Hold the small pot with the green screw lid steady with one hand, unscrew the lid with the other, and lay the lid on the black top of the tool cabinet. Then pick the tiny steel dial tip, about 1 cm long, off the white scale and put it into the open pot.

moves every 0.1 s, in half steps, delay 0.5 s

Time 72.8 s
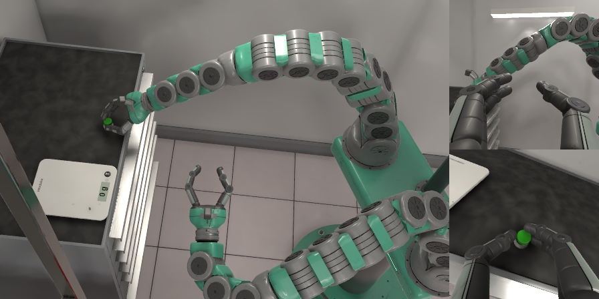C559 R440847482421561499479475595016t500479645i512507647m488518646e547768480 L513818424500470595600502500040t500529645i512472646m488472646e568810355

Rm500486495
Rm500485495
hold
R500486500496502498500 L500500504t500499500i500501500m500501500
R500466500488506495500 L501498512t500495499i500504499m500504499
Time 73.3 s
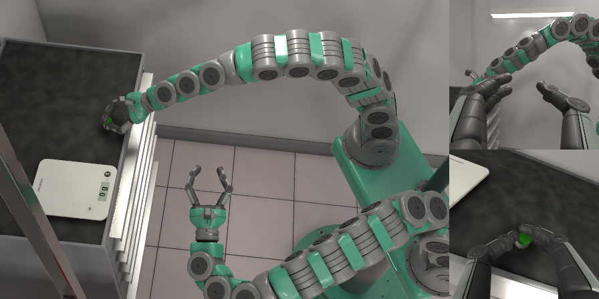C559 R440847482421561499479475595007t500484644i512499643m488518647e547768480 L513818424500470595600502500040t500529645i512472646m488472646e568810355

R500450502481510491500 L501496518t500498500i500501500m500501500
R508438501473514488500 L500496524t500494499i500504499m500504499
R526426502463518485500 L500494534t500502501i500499501m500499501
R548418501457522481500 L501494542
R570426501456524479500 L501492546i500498501m500498501
R586444502458524477500 L499492546
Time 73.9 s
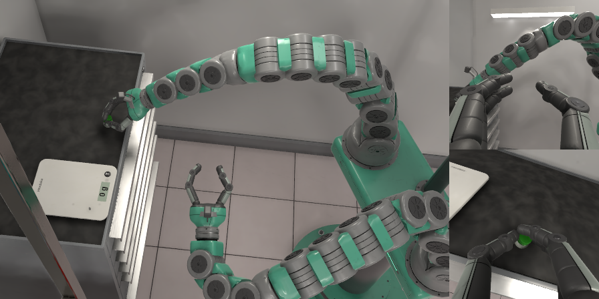C559 R440843482422563497481481596006t500484644i512497642m488518647e548768478 L513817426500470595600502500036t500527645i512474646m488474646e568810355

R594456504458526475500 L497492546
R598462501458526475500 L497492546
R600464501460528473500 L499492546
R600464501462528473500 L501492546
R600466501464528470500 L501494542
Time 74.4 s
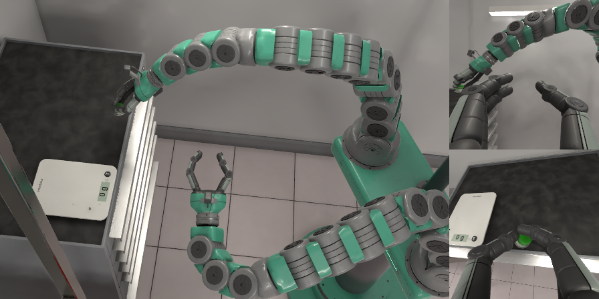C559 R451825482431571489499514599006t500484644i512497642m488518647e557757479 L513816436500469595600501500037t500528646i512474647m488474647e568808360

R598464501464530470500 L501496540
R598464501466530468500 L498496536
R598466501468530466500 L498496534
R596466501470530466500m500484494 L500496530
R588472498474526470500 L502498526
